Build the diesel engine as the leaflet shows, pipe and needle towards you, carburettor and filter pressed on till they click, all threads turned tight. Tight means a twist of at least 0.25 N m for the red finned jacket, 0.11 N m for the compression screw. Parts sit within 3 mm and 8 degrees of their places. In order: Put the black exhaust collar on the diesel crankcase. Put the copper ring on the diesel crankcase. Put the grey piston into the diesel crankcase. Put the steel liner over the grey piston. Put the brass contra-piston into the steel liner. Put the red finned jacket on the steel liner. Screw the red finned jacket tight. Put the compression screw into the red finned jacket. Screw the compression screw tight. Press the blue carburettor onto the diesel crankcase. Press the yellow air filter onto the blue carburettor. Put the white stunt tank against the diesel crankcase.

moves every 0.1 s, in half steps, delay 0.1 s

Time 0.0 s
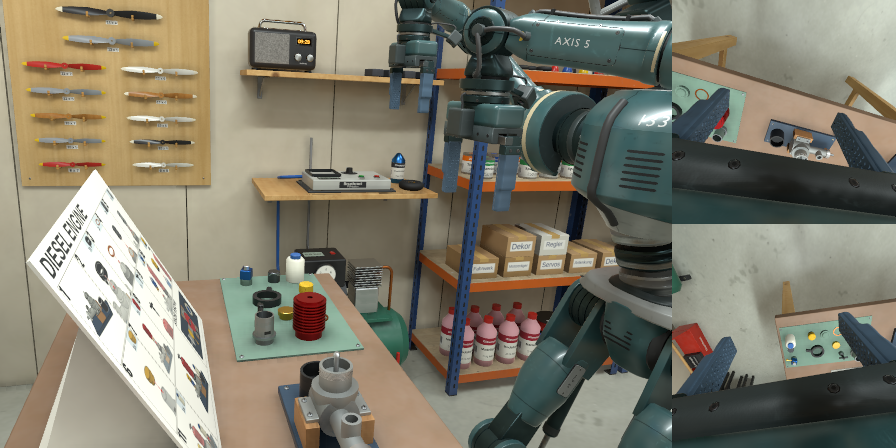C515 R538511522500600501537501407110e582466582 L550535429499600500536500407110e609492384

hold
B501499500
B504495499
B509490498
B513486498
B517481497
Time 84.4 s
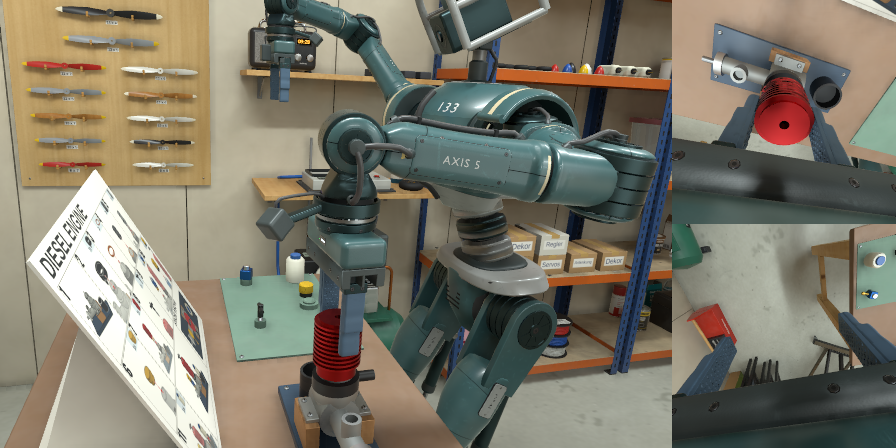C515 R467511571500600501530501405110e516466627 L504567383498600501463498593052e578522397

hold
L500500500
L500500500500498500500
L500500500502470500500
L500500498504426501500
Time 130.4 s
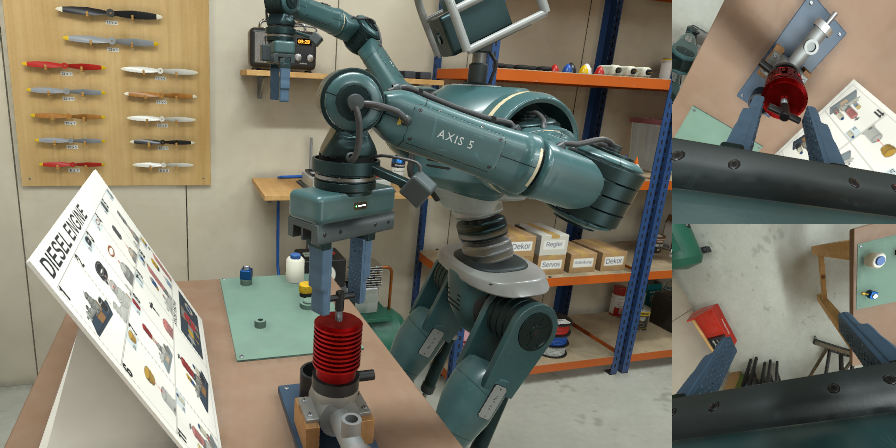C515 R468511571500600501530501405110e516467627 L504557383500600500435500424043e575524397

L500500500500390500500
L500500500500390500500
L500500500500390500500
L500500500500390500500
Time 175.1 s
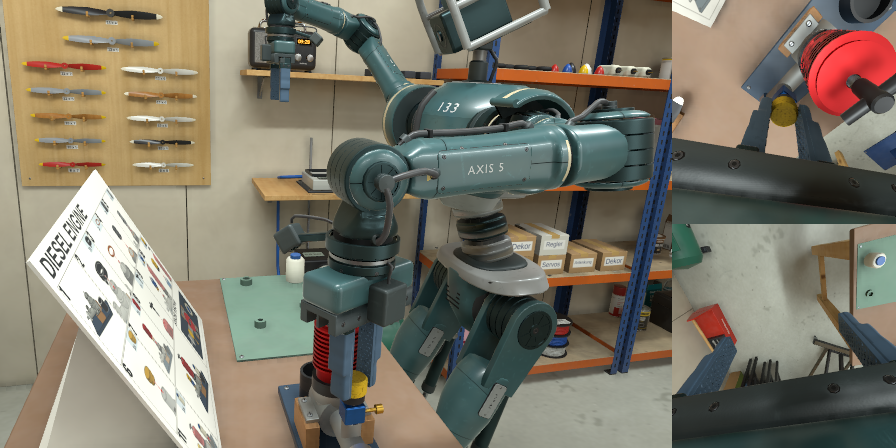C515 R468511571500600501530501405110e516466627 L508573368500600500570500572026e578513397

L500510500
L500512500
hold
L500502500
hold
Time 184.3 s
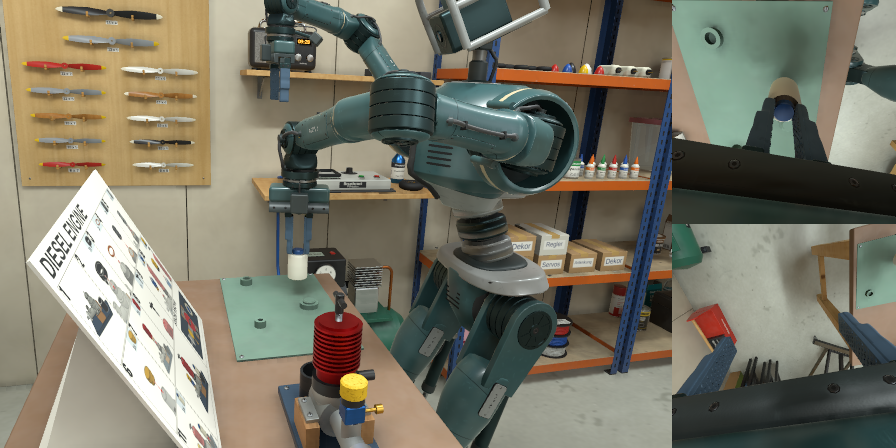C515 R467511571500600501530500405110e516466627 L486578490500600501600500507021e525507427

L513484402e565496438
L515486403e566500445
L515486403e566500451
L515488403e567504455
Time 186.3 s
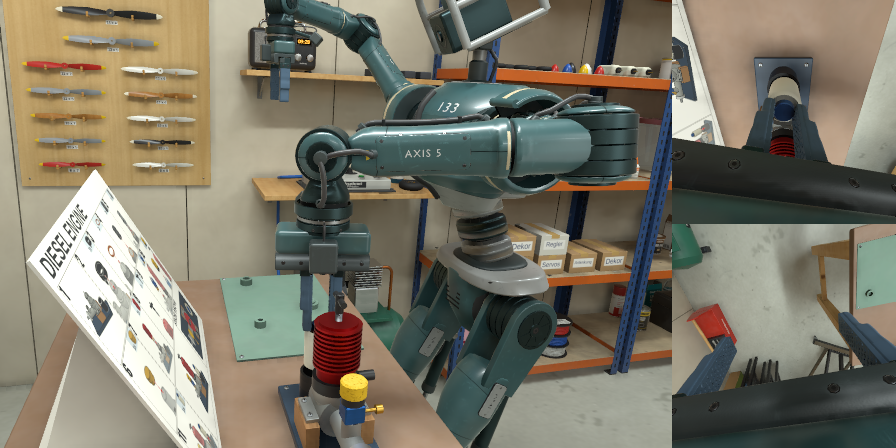C515 R468511571500600501530501405110e516466627 L499573401500600500600500507021e573512398

hold
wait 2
L500502500500500502500
L502506500499500504500
L502510500
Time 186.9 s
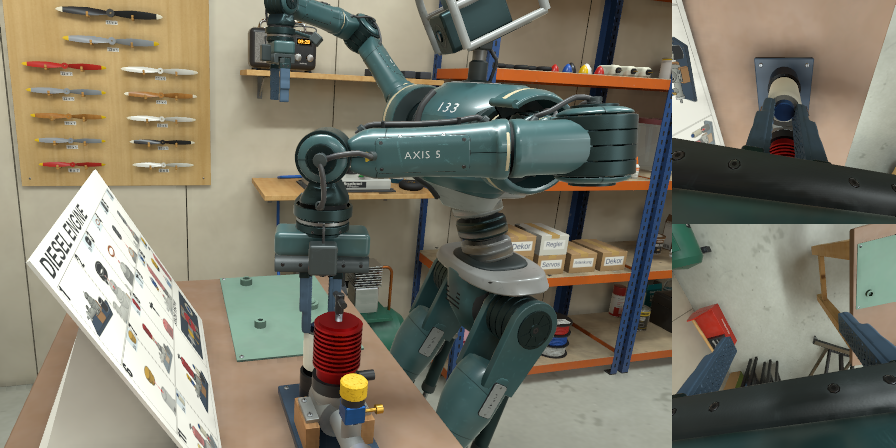C515 R467511571500600501530501405110e516466627 L498574401500600500600500507021e574513398

L500510500
L500510500
L500512500
L500516500
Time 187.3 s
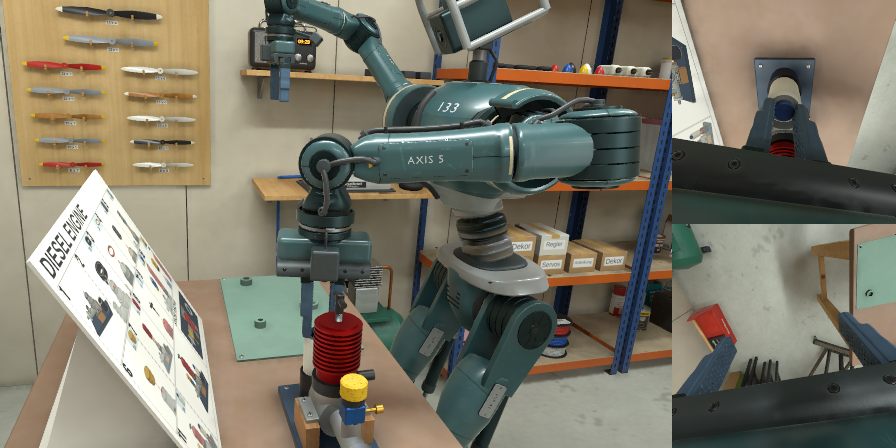C515 R468511571500600501530501405110e516466627 L499575401499600499600501507021e574513398

L498496500
hold
L500492500
hold
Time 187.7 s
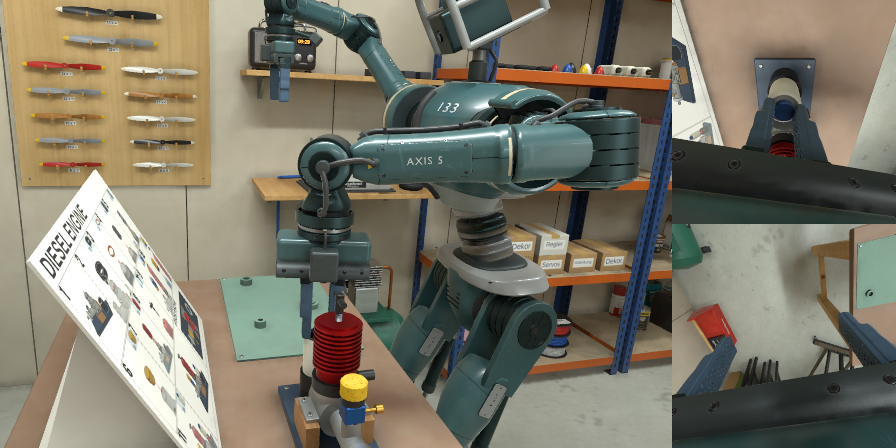C515 R467511571500600501530501405110e516466627 L499575401499600499600501507021e574513398

hold
hold
L502502500
hold
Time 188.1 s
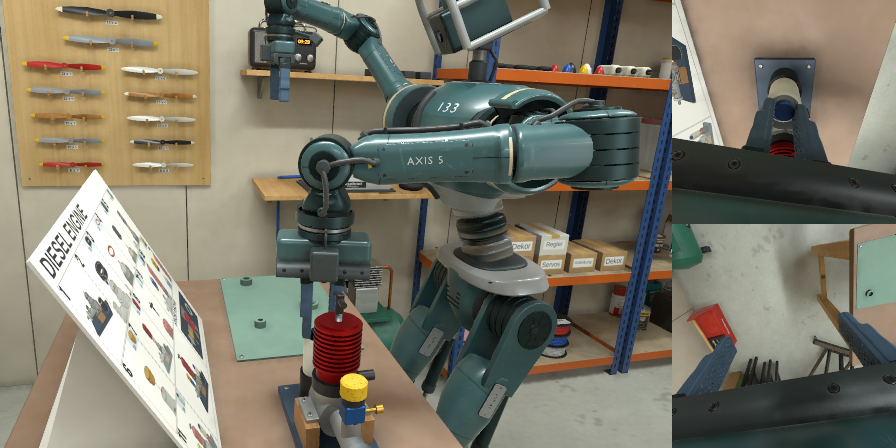C515 R468511571500600501530501405110e516466627 L499575401499600499600501507021e574513398

L500504500
L500504500
hold
hold
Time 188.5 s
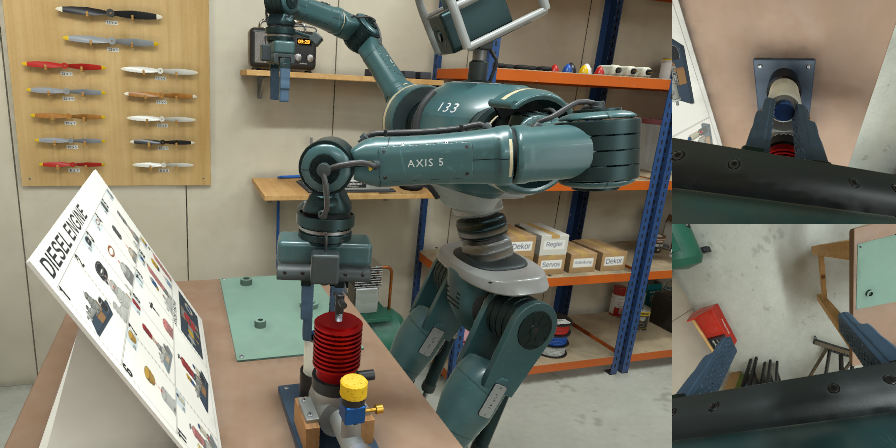C515 R468511571500600501530501405110e516466627 L499576401499600499600501507021e574514398

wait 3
L500504500
L500508500
L500510500
L500510500
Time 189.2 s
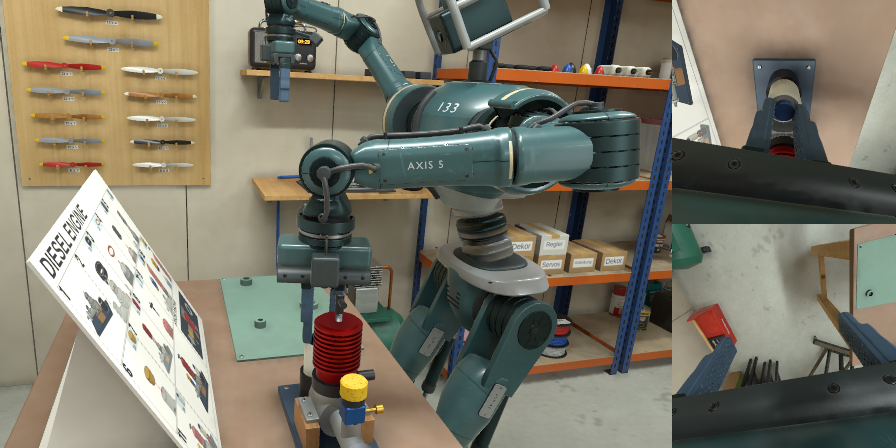C515 R468511571500600501530501405110e516466627 L499577401499600499600501507021e574514398

L500510500
L500510500
L500510500
L500510500
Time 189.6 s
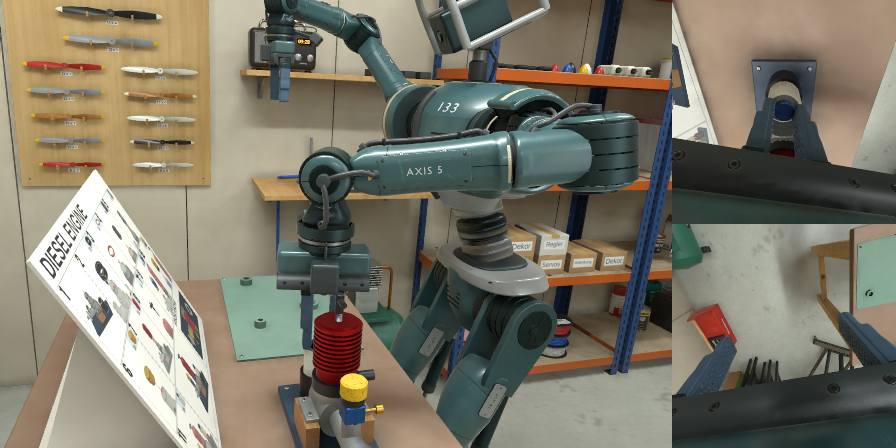C515 R468511571500600501530501405110e516466627 L499580401499600499600501507021e574514398

L500508500
L500512500
L500500500
hold
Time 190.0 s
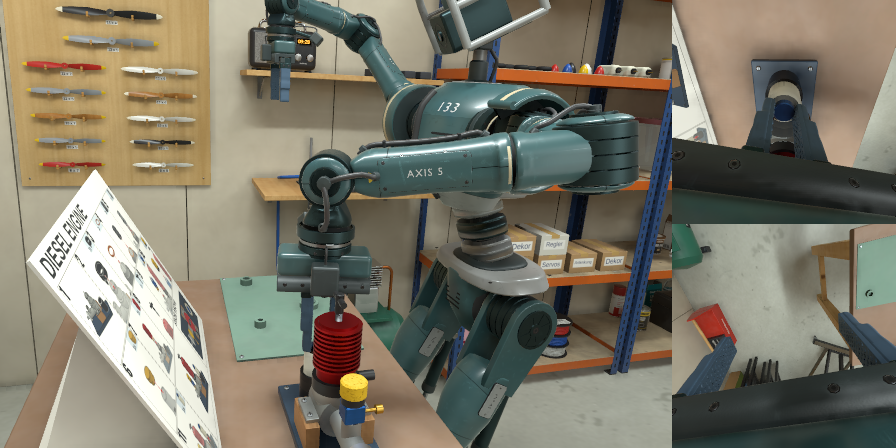C515 R468511572500600501530501405110e516466627 L499580401499600499600502507021e574515397

hold
hold
hold
hold
L500500500500500500525
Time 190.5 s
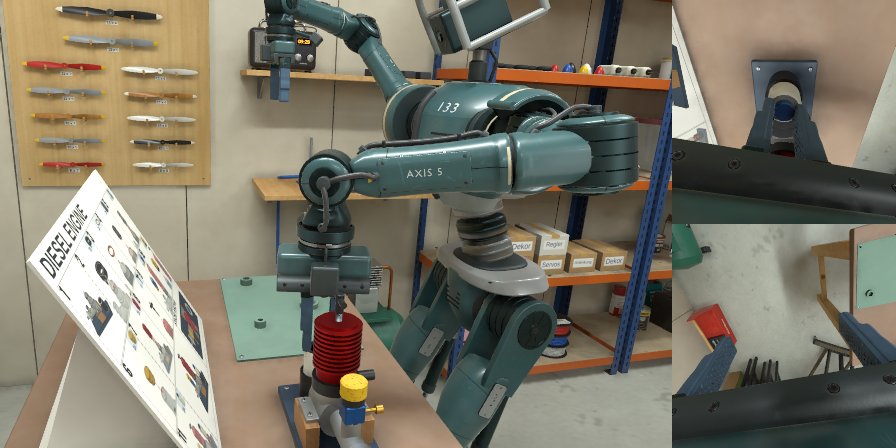C515 R468511571500600501530501405110e516466627 L499580401499600499600501507021e574515397

hold
hold
hold
hold
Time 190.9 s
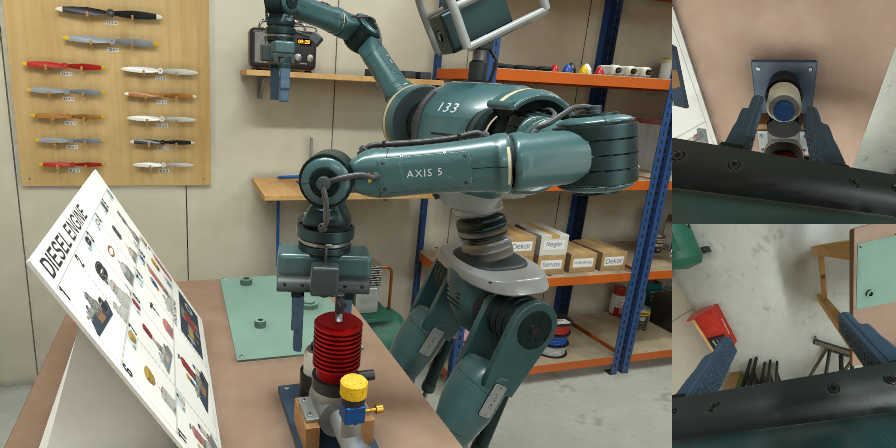C515 R468511571500600501530501405110e516466627 L499580401499600499600501507046e574515397

hold
hold
L500486502
L500470502
L508452502
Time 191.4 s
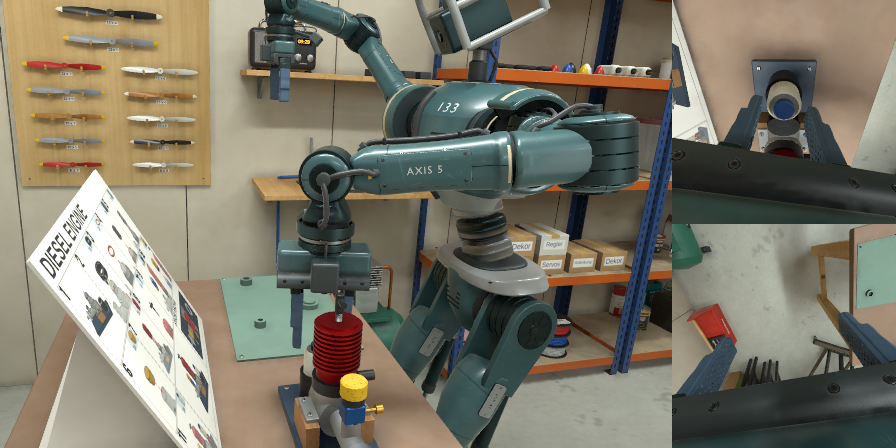C515 R467511571500600501530501405110e516466627 L499578401499600499600501507046e574515397

L517440504
L531426510
L546416514500500498500
L556412516
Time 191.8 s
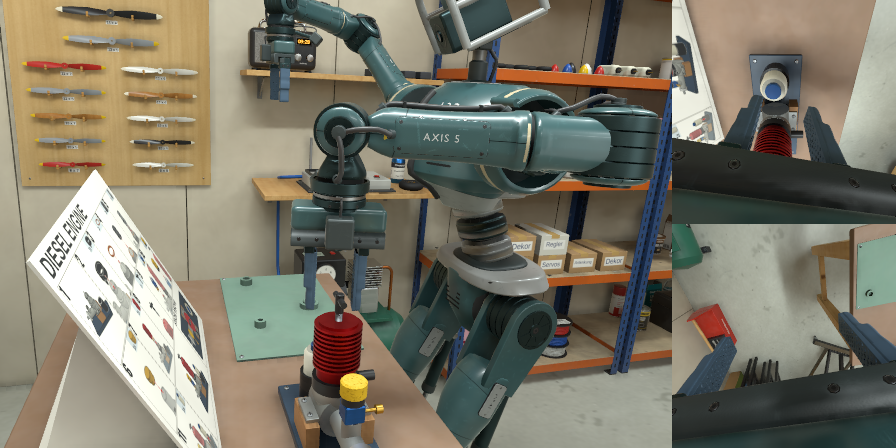C515 R467511571500600501530501405110e516466627 L504564402498600499600502507046e579513397

L556414516
L552426515502500499500
L544438513
L534458511500500498500
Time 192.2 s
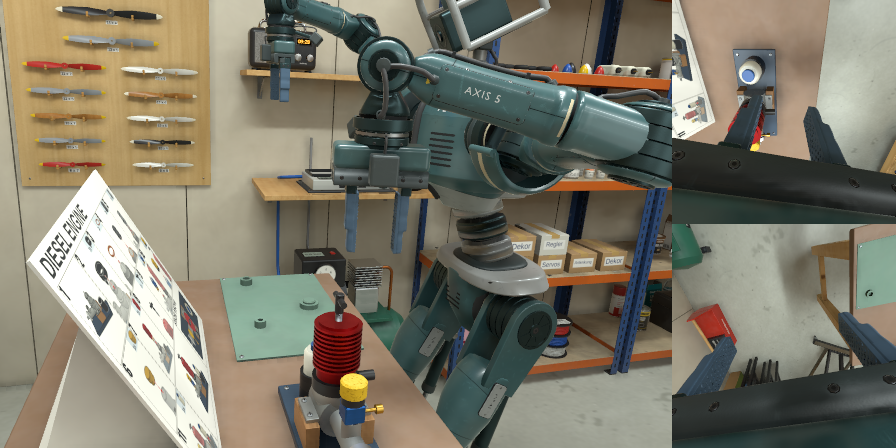C515 R468511571500600501530501405110e516466627 L516546406499600500600501507046e588512397

L527476509
L515488506500500498500
hold
hold
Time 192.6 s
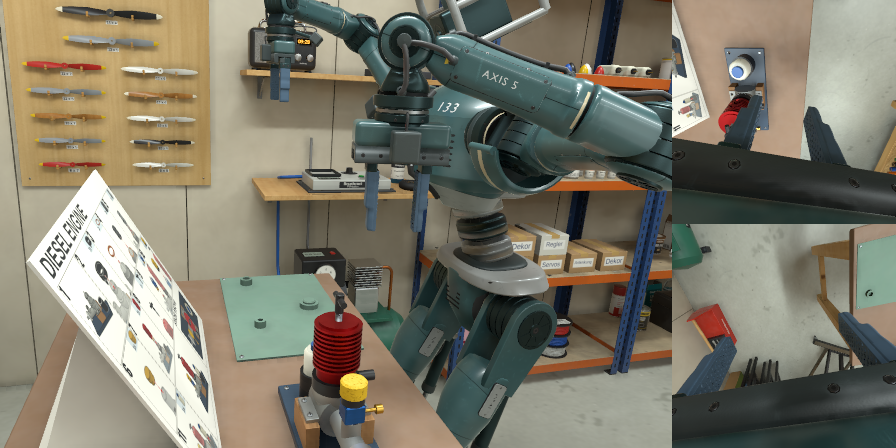C515 R468511571500600501530501405110e516466627 L521541407500600500600500507046e591512397

hold
hold
hold
hold
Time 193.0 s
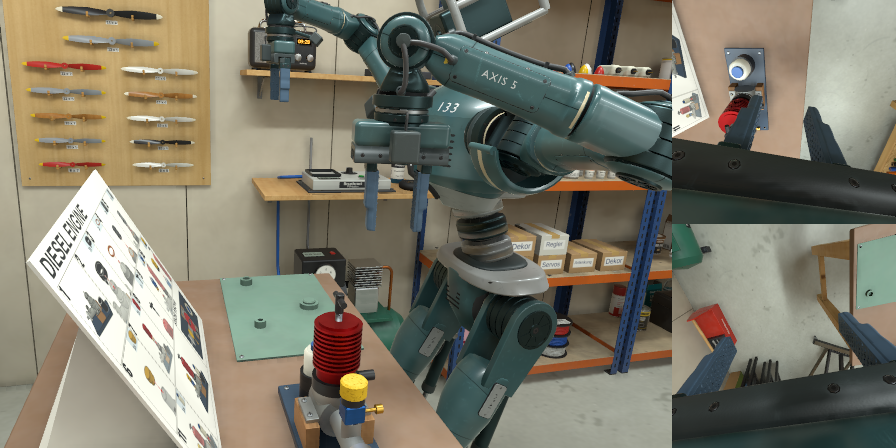C515 R468511571500600501530501405110e516466627 L520541407500600500600500507046e591512397

hold
hold
hold
hold
